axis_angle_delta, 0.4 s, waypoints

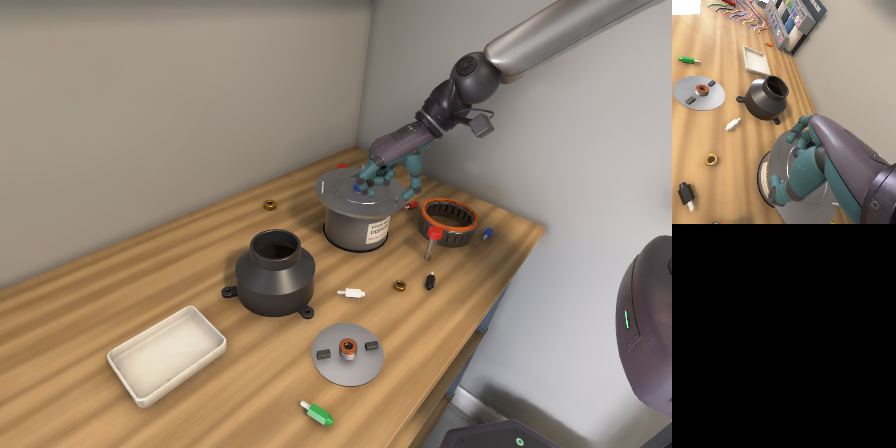R 527 14 144, 0 0 -100, 72 70 0, 34, tips 15 11 116, 16 76 109, 6 44 74, -10 40 66, -21 39 59. Base. Camera 307 546 483, 42 -70 -58, -82 -56 8

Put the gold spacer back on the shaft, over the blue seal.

position: -6.4 4.1 -7.0; rotation: 0.01 0.01 1.00 12.4; gripper: 2.4; thumb: 0.1 0.8 -0.8; index: 0.1 -0.6 -0.2; middle: 0.0 0.0 0.0; ring: 0.0 0.0 0.0; little: 0.0 0.0 0.0
base: 0.0 0.1 0.0
